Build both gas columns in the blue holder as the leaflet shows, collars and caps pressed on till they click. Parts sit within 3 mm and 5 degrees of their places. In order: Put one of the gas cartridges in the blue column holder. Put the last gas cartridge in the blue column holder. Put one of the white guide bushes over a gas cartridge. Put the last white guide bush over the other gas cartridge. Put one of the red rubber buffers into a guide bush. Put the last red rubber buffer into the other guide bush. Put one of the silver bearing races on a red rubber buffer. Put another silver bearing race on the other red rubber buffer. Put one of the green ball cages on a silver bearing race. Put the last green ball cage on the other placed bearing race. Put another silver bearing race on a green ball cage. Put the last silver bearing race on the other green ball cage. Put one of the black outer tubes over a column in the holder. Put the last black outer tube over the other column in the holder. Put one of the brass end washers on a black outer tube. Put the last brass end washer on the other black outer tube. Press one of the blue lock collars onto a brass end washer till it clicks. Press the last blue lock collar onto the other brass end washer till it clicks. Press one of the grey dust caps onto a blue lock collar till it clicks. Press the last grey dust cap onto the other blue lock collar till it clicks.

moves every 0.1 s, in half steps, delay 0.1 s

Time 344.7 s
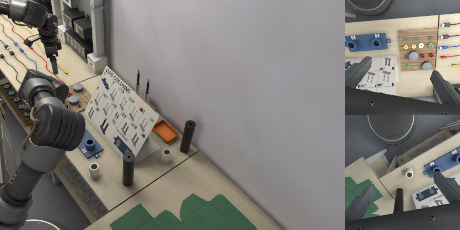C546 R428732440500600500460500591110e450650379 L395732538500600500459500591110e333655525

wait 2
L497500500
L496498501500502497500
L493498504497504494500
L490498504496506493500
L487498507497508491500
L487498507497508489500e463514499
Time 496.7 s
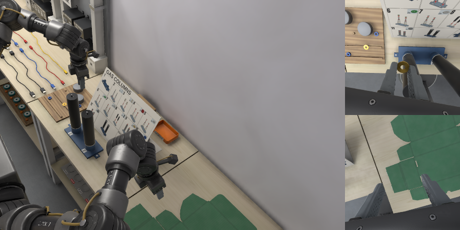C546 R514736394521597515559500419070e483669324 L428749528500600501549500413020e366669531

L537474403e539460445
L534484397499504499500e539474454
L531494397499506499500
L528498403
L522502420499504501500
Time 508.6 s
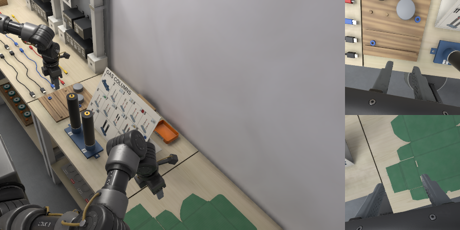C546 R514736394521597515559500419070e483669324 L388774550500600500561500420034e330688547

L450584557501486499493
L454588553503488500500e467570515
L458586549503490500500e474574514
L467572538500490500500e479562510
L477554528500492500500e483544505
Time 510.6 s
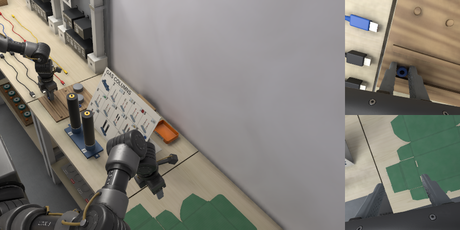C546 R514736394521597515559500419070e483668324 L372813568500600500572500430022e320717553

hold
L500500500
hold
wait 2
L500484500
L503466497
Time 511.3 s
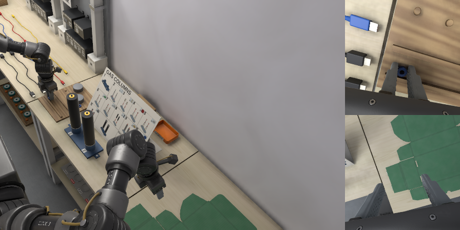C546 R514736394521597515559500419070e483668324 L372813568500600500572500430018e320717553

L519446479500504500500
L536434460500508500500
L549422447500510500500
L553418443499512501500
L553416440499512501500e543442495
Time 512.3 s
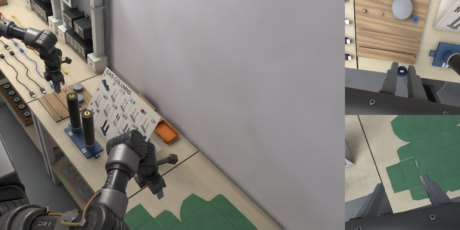C546 R514736394521597515559500419070e483669324 L393775545500600500560500420018e333694550

L550418443500512500500e546428467
L552418441499512499500e545424457
L553418443499512499500e545424451
L553420443499510501500
L556432437499510501500
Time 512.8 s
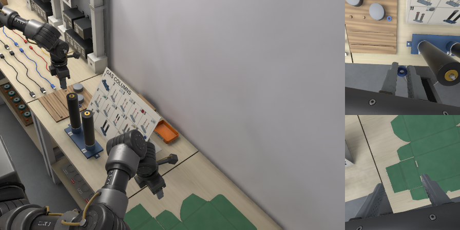C546 R514736394521597515559500419070e483669324 L407753529500600500551500414018e345673539

L559450434500512500500
L553470443500510500500
L540486455499506499500
L522498476
L507500493499502499500
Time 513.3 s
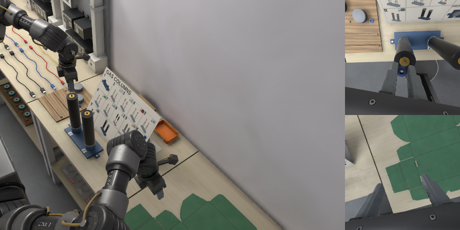C546 R515736394521597515559500419070e483669324 L419744515500600500544500410018e358664530

hold
L499500501
L500502500
L500512500
L500522500
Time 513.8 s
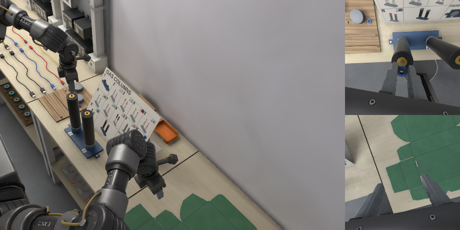C546 R515736394521597515559500419070e483669324 L420744515500600500543500410018e359665530

L499526501e504508504
L499526501
L500522500
L499516499
L500514500
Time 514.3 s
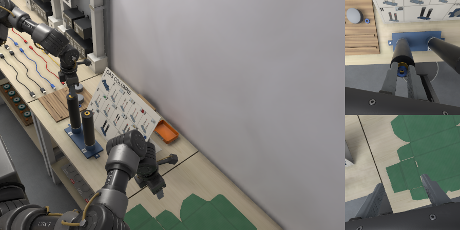C546 R515736394521597515559500419070e483669324 L420751515500600500543500410018e360667532

L500514500
L500514500
L500514500
L499520501
L499526501
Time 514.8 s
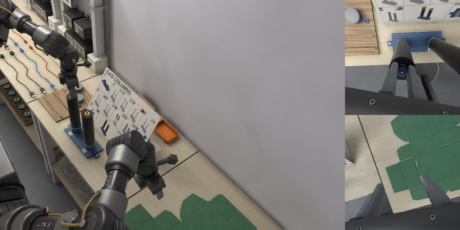C546 R514735394521596515559500419070e483669324 L420752515500600500543500410018e361668533

hold
L500520503
L500508503
L500496503
L500494503
hold
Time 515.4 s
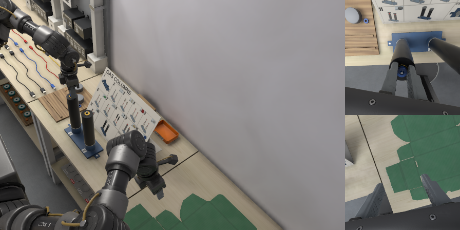C546 R515736394521597515559500419070e483669324 L420753515500600500543500410018e361669533

hold
hold
hold
L499494499500500500513
L499494499
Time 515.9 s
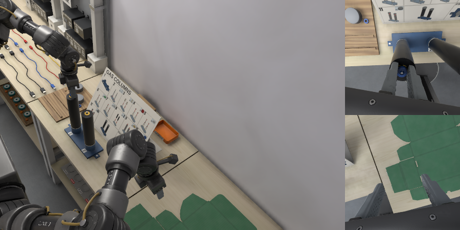C546 R515736394521597515559500419070e483669324 L420753515500600500543500410018e361669533

hold
hold
hold
L499488504500498500500
L497466508500496500500
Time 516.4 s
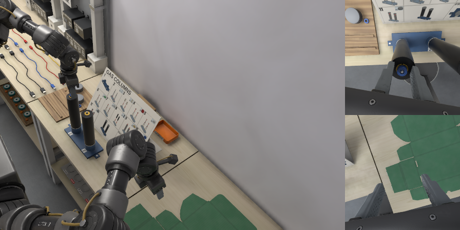C546 R515736394521597515559500419070e483669324 L420752515500600500544500410031e361668533

L495458527500486500500
L492468552500474500500
L489502572501466501500e483508511
L487542582501462501500e488528525
L487570582500460500500e491544537
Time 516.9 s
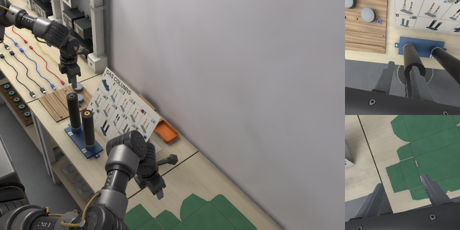C546 R514736394521597515559500419070e483669324 L418747527500600500560500420031e357667533

L487576579500462500500
L486578575500462500500
L488580571501462499500
L489582563501462499500
L492586555503462500500
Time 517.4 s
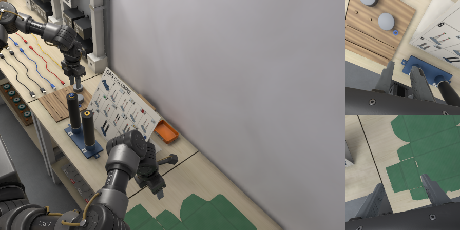C546 R515736394521597515559500419070e483669324 L415767546500600499584500446031e355680542

L494590545501462501500
L495594535500462500500
L497596525501462499500e502574525
L495594518501464499500
L497584511501470499500
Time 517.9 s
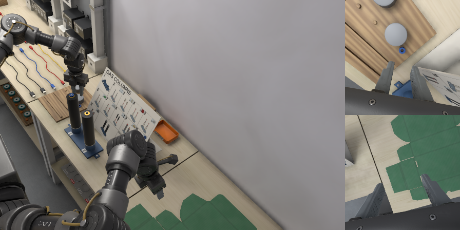C546 R515736394521597515559500419070e483669324 L414791556499600500597500478031e357697549

L500566503501476499500
L500542500501484499500
hold
L499502499
hold
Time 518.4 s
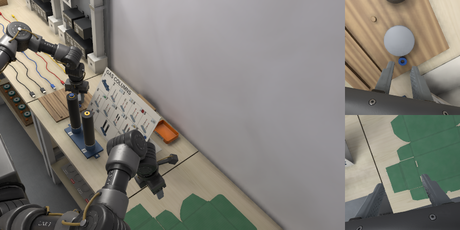C546 R515736394521597515559500419070e483669324 L413804557500600500600500493031e358707551

L500500500
L503514500
L501538499
L500548497
L499542499
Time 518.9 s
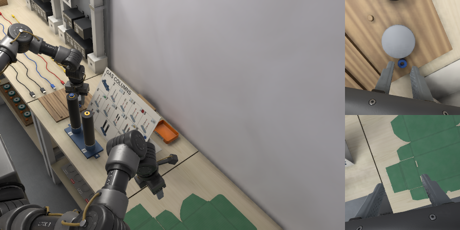C546 R515736394521597515559500419070e483669324 L413808557500600500600500493031e359709551

L500526500500500500500
L500510500
hold
L500500500500500500469
L500500500
hold
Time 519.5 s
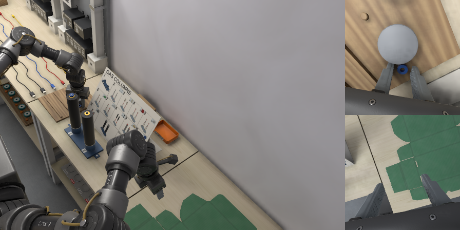C546 R515736394521597515559500419070e483669324 L413813557500600500600500493031e360713552

hold
hold
hold
L503476494500502500500
L509452486500508500500
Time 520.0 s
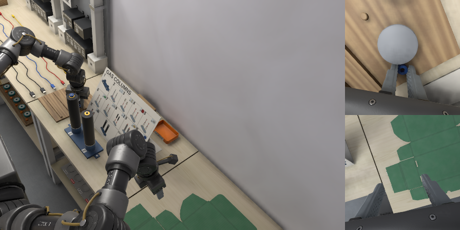C546 R515736394521597515559500419070e483669324 L413813557500600500600500493018e360713552

L523428469500518500500
L535416452500526500500
L543410444500530500500
L545410443499532501500
L543410441499532501500
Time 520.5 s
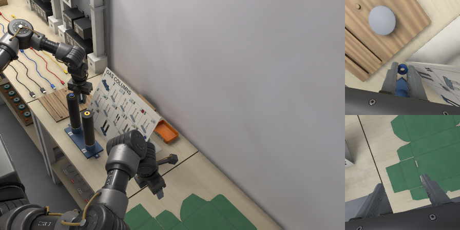C546 R515736394521597515559500419070e483669324 L421793547501600500596500473018e363702549

L543410441499532501500
L543412441500532500500e537436461
L543410441500532500500e536424451
L543410441500532500500e535420444
L542410440500532500500e535430444
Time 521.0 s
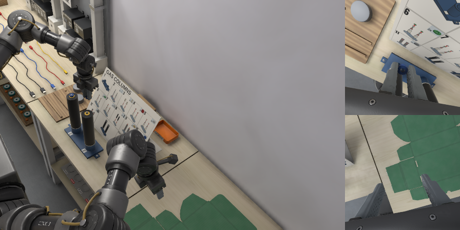C546 R515736394521597515559500419070e483669324 L432769531500600500584500446018e372686539

L541414433500532500500e532440444
L535420427499534501500e529444444
L527432413499536501500e524438435
L518446404500536500500e517444439
L507460395500536500500e512458449
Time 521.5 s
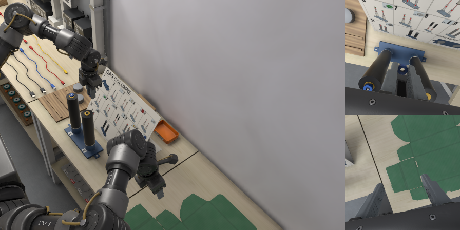C546 R515736394521597515559500419070e483669324 L441749512500600500564500423018e380668524

L499474398499532499500e511472462
L493488415497526500500
L492496438499518501500
L495500466499510501500
hold
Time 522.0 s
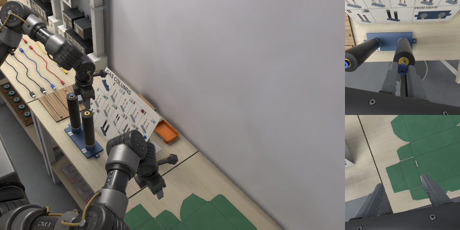C546 R514736394521597515559500419070e483669324 L440744490500600500544501410018e382661514

hold
hold
hold
L500510500
L500522500
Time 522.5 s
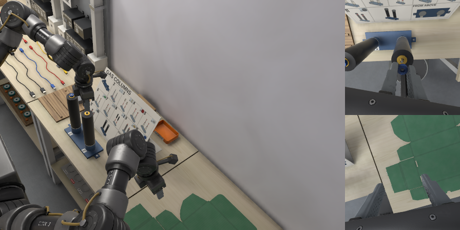C546 R514736394521597515559500419070e483669324 L440744489500600500544500410018e383661514

L500528503
L499526504
L499520501
L500516500
L500514500
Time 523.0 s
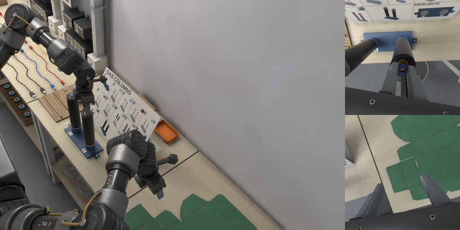C546 R515736394521597515559500419070e483669324 L440750490500600500544500410018e384664516

L500514500
L499514501
L499514501
L499520501
L500524500500500500500
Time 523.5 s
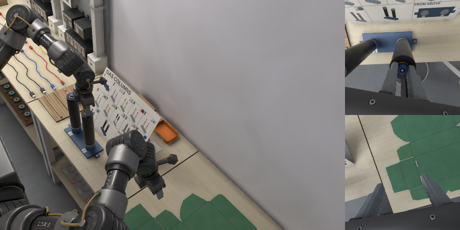C546 R514735394521596515559500419070e483669324 L440753490500600500544500410018e385666517

L500524503
L500520503
L500508503
L500498503
L500494503
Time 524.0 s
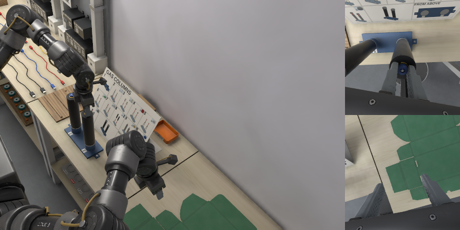C546 R514736394521597515559500419070e483669324 L440753490500600500544500410018e385666517

hold
hold
hold
hold
L500494500500500500513
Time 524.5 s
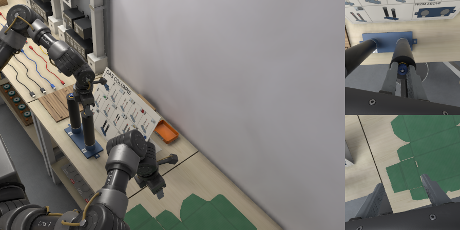C546 R515736394521597515559500419070e483669324 L440753490500600500544500410018e385666517

hold
hold
hold
L499498501
L497482508
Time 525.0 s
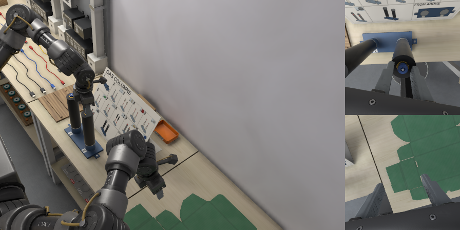C546 R514735394521597515559500419070e483669324 L440752490500600500544500410031e385666517

L490462521
L478458552
L466470583e444486523
L462504598
L462536598
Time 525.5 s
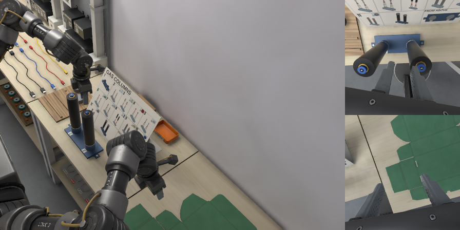C546 R514736394521597515559500419070e483669324 L435744503500600500544500410031e377662520

L462558596
L463564591
L465564590
L465566590503500500504e470538541
L466566589e471548542
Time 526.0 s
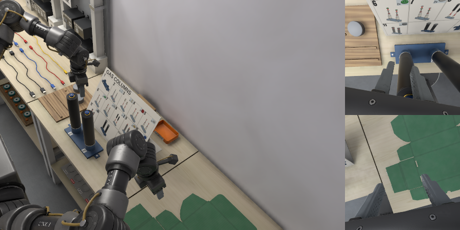C546 R515736394521597515559500419070e483669324 L426760527500600500544499410031e367672533

L465570587500500500507e471562548
L465574584
L466576583500500500509
L469578580e477570536
L469580577503500500511e481578535
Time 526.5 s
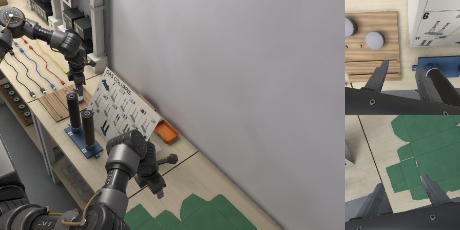C546 R514736394521597515559500419070e483669324 L417779550500600499543499410050e360686544

L472582572e485572528
L475580566501500499507e488568522
L479568553e491556517
L484550538
L491526520
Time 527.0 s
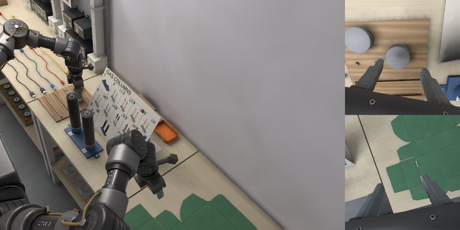C546 R515735394521597515559500419070e483669324 L411799567500600500543500410068e356704551

hold
hold
hold
hold
hold
L500522500e501524504
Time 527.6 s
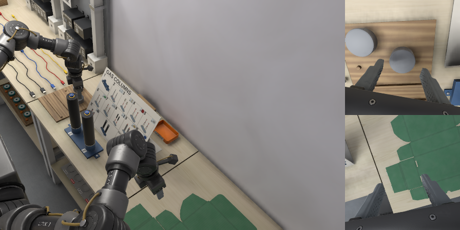C546 R515736394521597515559500419070e483669324 L410801568500600500543500410068e356707552

L500544500e506538506
L499556501e506544506
L500548503500500500500
L499530499
hold
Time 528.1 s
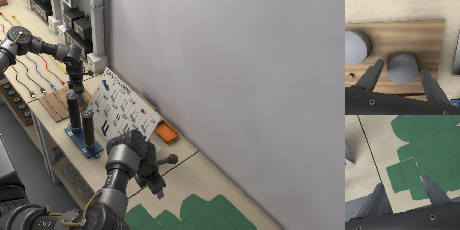C546 R515736394521597515559500419070e483669324 L410811569500600500543500410068e357714553

L501500499
L500500500500500500460
L500500500500500500460
L499500501500500500460
L500500500500500500460
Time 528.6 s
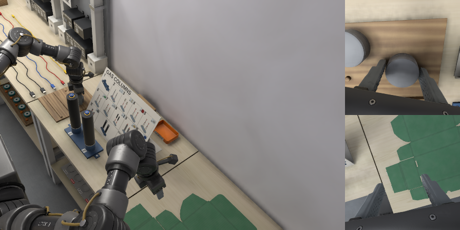C546 R515736394521597515559500419070e483669324 L410812568500600500543500410055e357715553

L500500500500500500490
L500500500500500500490
L500500500500500500490
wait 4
L500476494
L500450489
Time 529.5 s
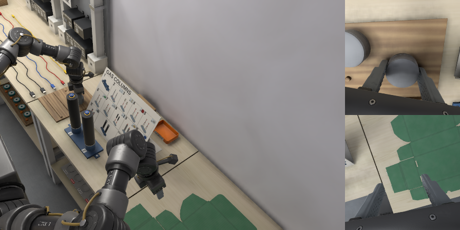C546 R515736394521597515559500419070e483669324 L410812568500600500543500410055e357715553

L505426473
L508412456
L509404446
L508402445e496430484
L508400445e500420477
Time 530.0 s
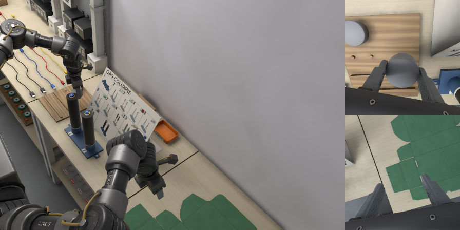C546 R515736394521597515559500419070e483669324 L412791559501600500543500410055e354705552

L509400446e503416472
L508402445e503422469
L509400444e503418463
L509402444e502420459
L509404441e503426458
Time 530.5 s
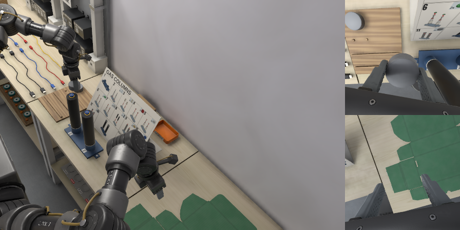C546 R515736394521597515559500419070e483669324 L414765545500600500544500410055e353684544

L512412432e506424452
L514424422e509434452
L516442410e513450459
L516462407
L513482421
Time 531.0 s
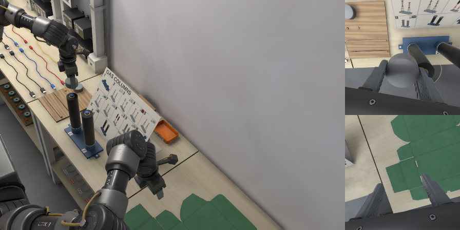C546 R514736394521597515559500419070e483669324 L417746525500600501544500410055e355667533

L509494441
L506500466
hold
hold
hold
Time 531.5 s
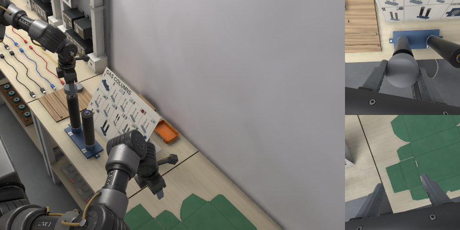C546 R515736394521597515559500419070e483669324 L418744514500600500543500410055e358664530

L501512501497500506500
L504524501494500514500
L507530502491500517500
L507528502493500515500
L504522501
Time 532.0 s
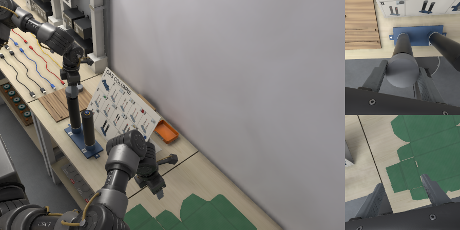C546 R515736394521597515559500419070e483669324 L419749515491599495544500410055e364666530

L500516500
L494508497500500500500
L490504496
L492502497503500494500
L496502499506500486500
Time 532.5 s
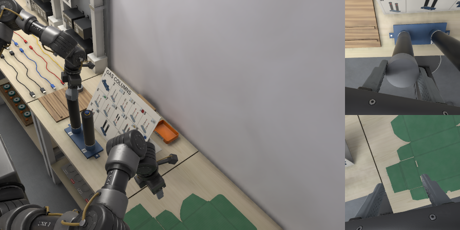C546 R514736394521597515559500419070e483669324 L419752514489599495543500410055e367668530

L497504500507500485500
L497506500507500485500
L501508499504500490500
L504510501
L503512503
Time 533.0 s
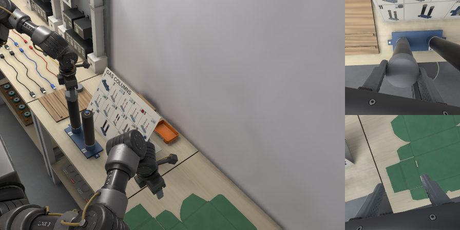C546 R514735394521597515559500419070e483669324 L418753514500600500544500410055e361669533

L500514500
L499520501e503504503
L497526503
hold
L497520503
